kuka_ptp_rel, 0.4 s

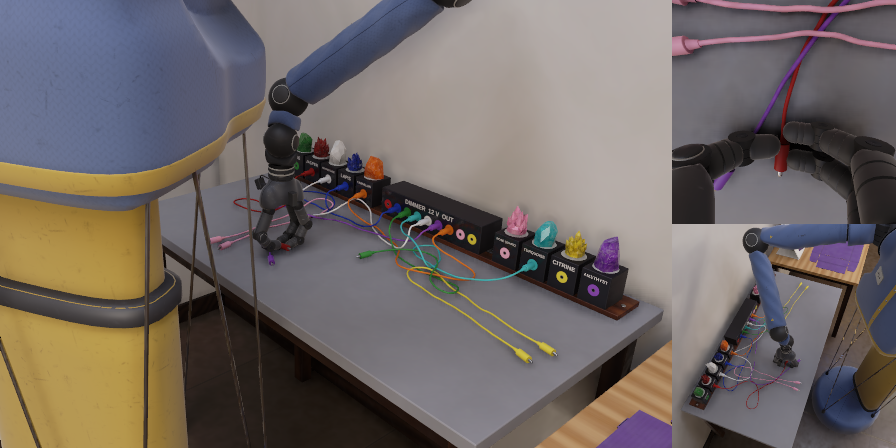R joints 80 18 -131 110 -50 -23 -155, 513 -50 3, 0 1 -100, 89 -47 0, 3, tips 0 -15 157, 15 8 160, -15 13 160. Torso joints 918. Base. Camera -837 -649 723, 86 30 -41, 34 -94 2

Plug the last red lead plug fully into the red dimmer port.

GRIP(0.0)
SET_thumb({thumb_x 0.0, thumb_y 2.7, thumb_z -2.1})
SET_index({index_x 0.0, index_y -2.4, index_z -1.9})
SET_middle({middle_x 0.0, middle_y -2.4, middle_z -1.8})
